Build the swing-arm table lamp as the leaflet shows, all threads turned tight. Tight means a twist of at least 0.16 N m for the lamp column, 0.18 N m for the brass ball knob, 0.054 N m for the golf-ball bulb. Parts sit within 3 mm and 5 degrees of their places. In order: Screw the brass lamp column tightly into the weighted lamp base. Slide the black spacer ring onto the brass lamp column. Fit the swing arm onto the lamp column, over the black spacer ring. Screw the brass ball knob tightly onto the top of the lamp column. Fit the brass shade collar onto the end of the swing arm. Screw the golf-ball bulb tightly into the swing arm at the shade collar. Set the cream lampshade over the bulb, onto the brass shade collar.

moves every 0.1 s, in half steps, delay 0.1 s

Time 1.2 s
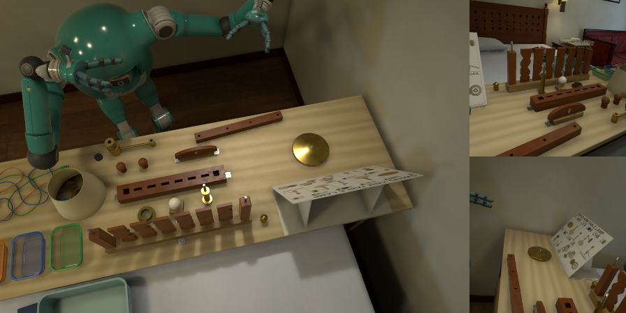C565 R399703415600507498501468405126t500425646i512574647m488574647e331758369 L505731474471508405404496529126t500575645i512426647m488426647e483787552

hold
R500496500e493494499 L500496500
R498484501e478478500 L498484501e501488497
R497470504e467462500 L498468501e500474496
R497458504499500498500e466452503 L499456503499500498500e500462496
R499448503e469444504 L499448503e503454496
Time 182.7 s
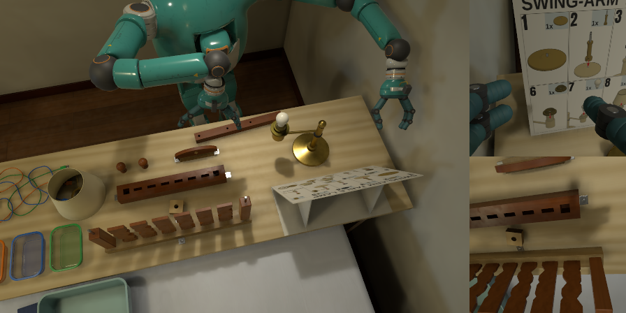C565 R471732385486595473597518514126t500406633i512593635m488593635e405681396 L623737391503561421400500497060t500539645i512462647m488462647e596710507

R385520478497436530500
R386522480498436532500
R385522478499438534500
R385522478499438536500
R383522479500438538500
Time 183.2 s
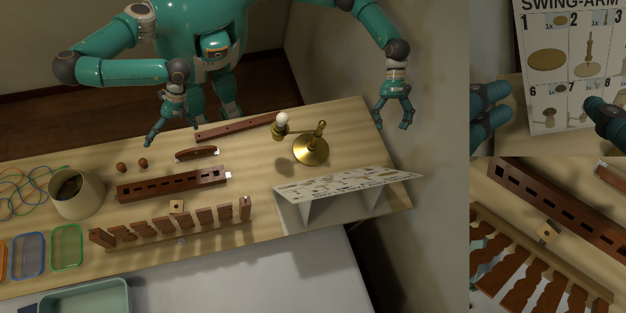C565 R436738378479589459559545567126t500406633i512593635m488593635e371685407 L623737391503561421400500497060t500539645i512462647m488462647e596710507

R383522479503440539500
R385520478504442540500
R385522478503442543500
R385522478504444545500
R385522478505444547500
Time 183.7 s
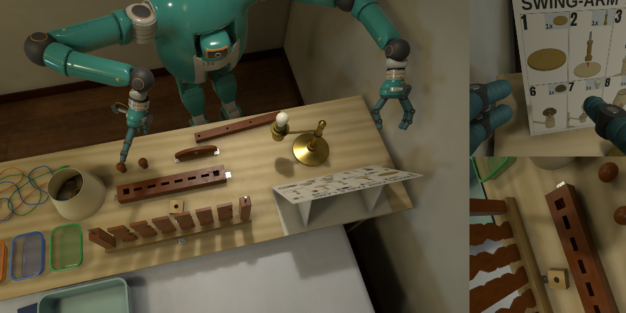C565 R404744372472581448496554584126t500406633i512593635m488593634e349685428 L623737391503561421400500497060t500539645i512462647m488462647e596710507

R385522478505446547500
R385524478506448548500
R385526478506448550500e472488576
R389528476508450549500e481490562
R392532474508454549500
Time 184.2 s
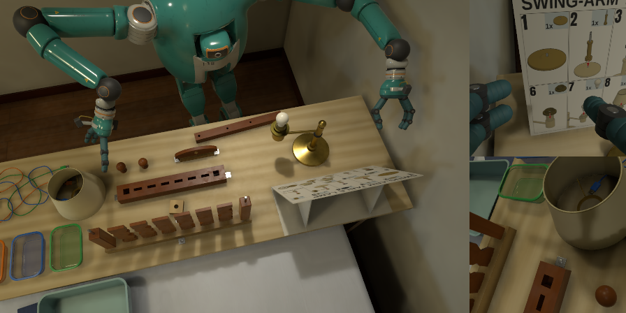C565 R373751365467570437437533570126t500406633i512593635m488593634e340682449 L623737391503561421400500496060t500539645i512462647m488462647e596710507

R404536475508460545500
R423536477507468537500
R445532482504476527500
R466526485502486517500
R482518491501492511500
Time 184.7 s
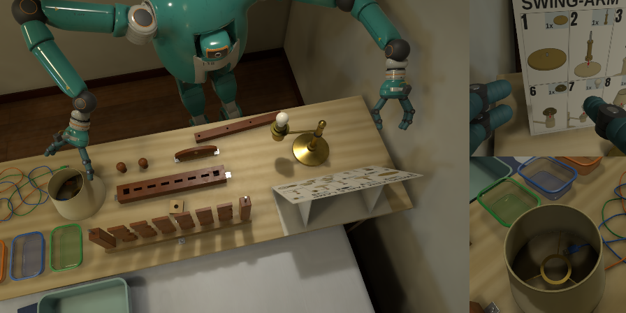C565 R352760359464562430412503548126t500406633i512593635m488593634e340680451 L623737391503561421400500496060t500539645i512462647m488462647e596710507

hold
hold
hold
R499512489
R498524477
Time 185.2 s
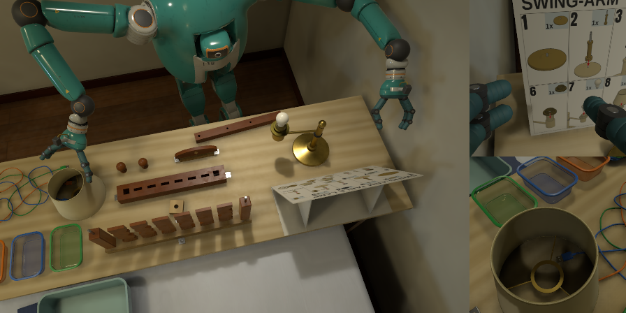C565 R350761358464561430411500546126t500406633i512593635m488593634e341681449 L623737391503561421400500496060t500539645i512462647m488462647e596710507

R495538471501502497500
R491544473
R491546478500500500500
R491544482
R492532488
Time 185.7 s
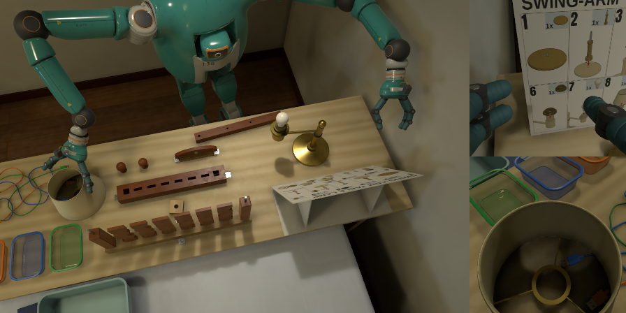C565 R349771352464562430411501546126t500406633i512593635m488593634e342685440 L623737391503562421400500496060t500539645i512462647m488462647e596710507

R494520492
R498508496
hold
hold
R500500500t500507505i500497502m500496503
hold
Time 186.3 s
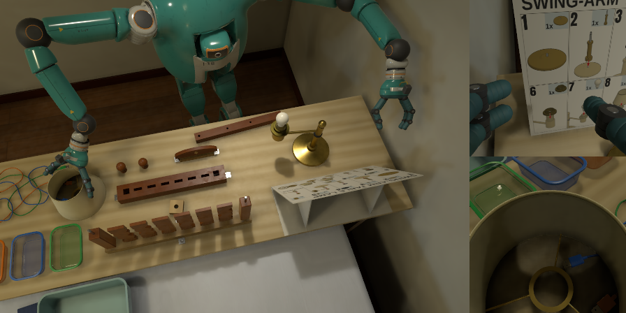C565 R348776350464562430411500546126t500406633i512593635m488593635e343687437 L623737391503561421400500496060t500539645i512462647m488462647e596710507

hold
Rt500505503i500495503m500493504
Rt500504503i500493505m500494504
Rt500504503m500494504
Rt500504503i500494504m500496503
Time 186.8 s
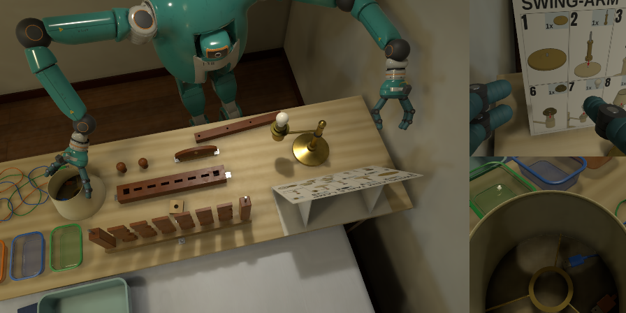C565 R348776350464562430411501546126t500415639i512586639m488585640e343687437 L623737391503561421400500496060t500539645i512462647m488462647e596710507

Rt500504503i500493504m500495503
Rt500504503i500493504m500495503
Rt500505502i500494503m500495503
Rt500505503i500495503m500496503
Rt500504502i500495502m500496503
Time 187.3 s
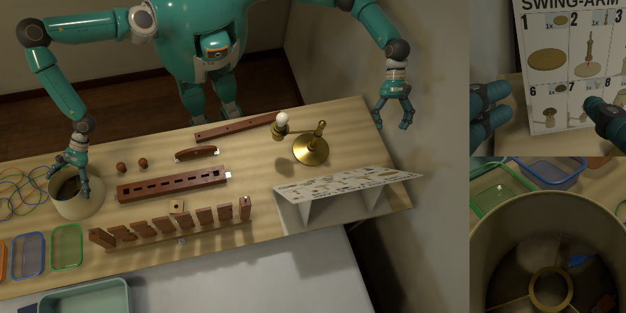C565 R348776350464562430411501546126t500420643i512578644m488579644e343687437 L623737391503561421400500496060t500539645i512462647m488462647e596710507

Ri500496502m500494502
Rt500498499i500496501m500498501
Rt500497498i500494500
hold
Rt500505502i500499501m500497501
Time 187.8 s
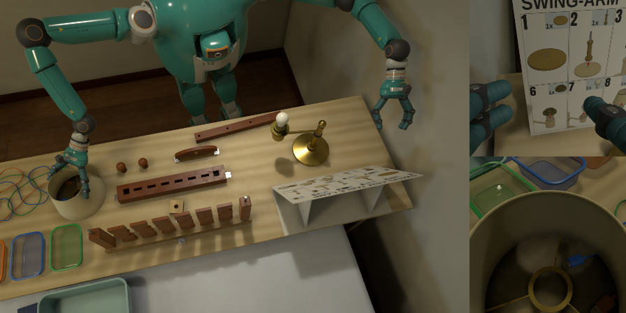C565 R348776350464562430411500546126t500421643i512571646m488576646e343687437 L623737391503561421400500496060t500539645i512462647m488462647e596710507

Rt500509504i500497502m500494502
Rt500510504i500495503m500493502
Rt500508503i500491502m500491503
R503494501i500491502
R505484506i500492502m500491503
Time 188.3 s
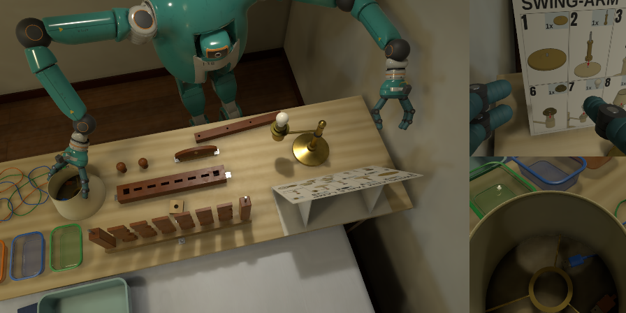C565 R348775350464562430411500546126t500426645i512570647m488575646e343687437 L623737391503561421400500496060t500539645i512462647m488462647e596710507

R508468512
R510452520
R515440526497504495500e484478554
R521428530495510485500e484482563
R528418531491516471500
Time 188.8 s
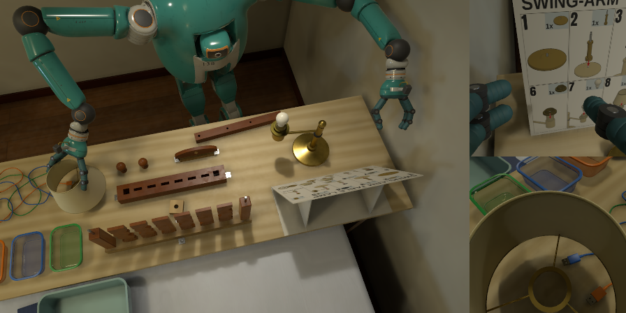C565 R352762356465562430413506549126t500426646i512569647m488573647e340682448 L623737391503561421400500496060t500539645i512462647m488462647e596710507

R537412531487522460500
R551412531485530450500
R560412529484536439500e488504554
R568416527484540434500e488516539
R576420523485542432500e491518518
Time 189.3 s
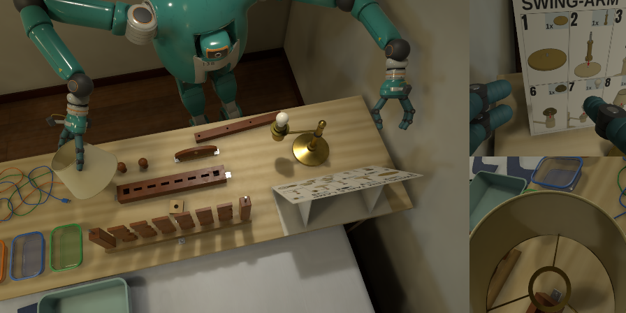C565 R364741363475566429439546565126t500426646i512568647m488572647e338680462 L623737391503561421400500496060t500539645i512462647m488462647e596710507

R584426522488544433500e494518496
R587430520489544432500
R592436520494544432500
R594434519496544431500
R594440519498544432500
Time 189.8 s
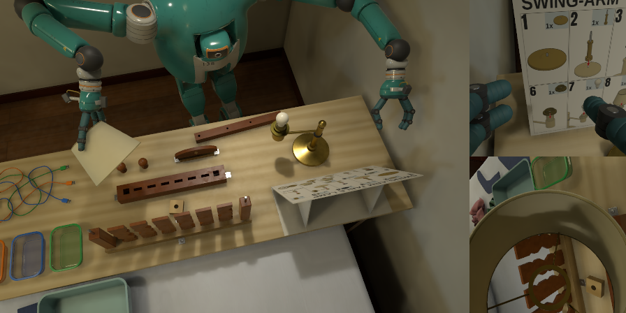C565 R390720370492571430515570569126t500427646i512568647m488572647e337684458 L623737391503561421400500496060t500539645i512462647m488462647e596710507

R595444518500546431500
R599446517503546432500
R599448517505546433500m500492502
R602450518507548432500
R602452518510548433500
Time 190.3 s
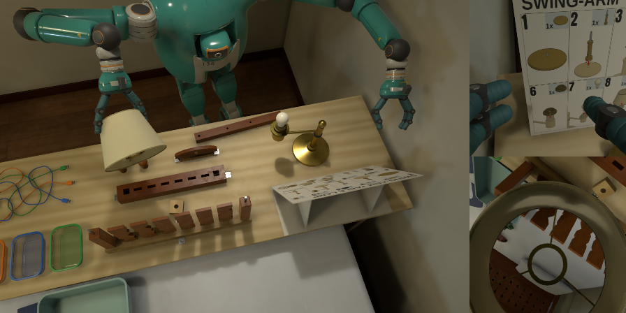C565 R414706375506573432573543553124t500427646i512567648m488569648e342683443 L623737391503562421400500496060t500539645i512462647m488462647e596710507

R604454519513546434500t500505501i500494501m500498501
R604458519514548433500t500505501i500498500e562480426
R606462518517548434500t500504501m500499500
R587470514517538447500t500500498i500501498m500501498
R543486506509520473500t500500498
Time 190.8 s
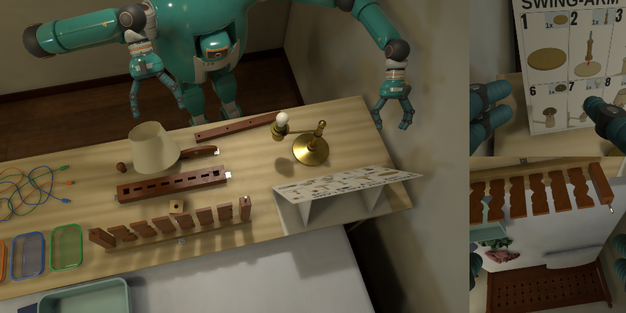C565 R445694380523573436597481513112t500435648i512562648m488565649e361677419 L623737391503561421400500496060t500539645i512462647m488462647e597710507

Rt500501498i500500499m500501498
R496500500t500504499i500497499m500498499
Rt500504499m500497499
Rt500504500i500496500m500496500
Ri500495500m500495500
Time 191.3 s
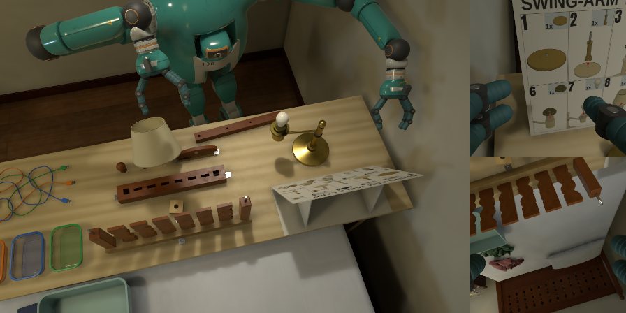C565 R446694380523573436597478510106t500439646i512559647m488563647e362676418 L623737391503561421400500496060t500539645i512462647m488462647e597710507

R500500500t500502500i500495500m500495500
Rt500502500i500496500m500495500
Rt500502500i500495500m500495500
Rt500503500i500495500m500495500
Rt500503500i500495500m500495500
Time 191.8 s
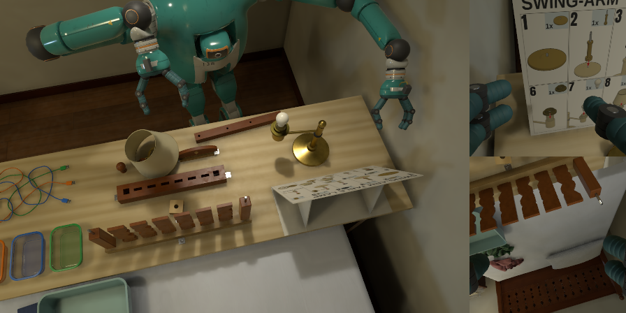C565 R446694380523573436597478510096t500442646i512553647m488556647e362677418 L623737391503561421400500496060t500539645i512462647m488462647e597710507

Rt500504500i500495500m500495500
Rt500504500i500495500m500495500
Rt500504500i500495500m500495500
Rt500504500i500495500m500495500
Rt500504500i500495500m500495500
